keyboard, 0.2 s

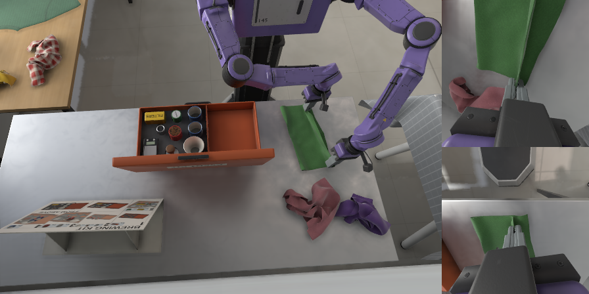R 354 1080 655, -11 99 -2, 97 11 22, 2. L 414 1079 402, -31 94 -13, 92 33 21, 6. Base. Camera 1111, -1 92 40, 100 1 0

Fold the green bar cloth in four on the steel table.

R> d2 f3 x2 L> d2 f3 w1 x3
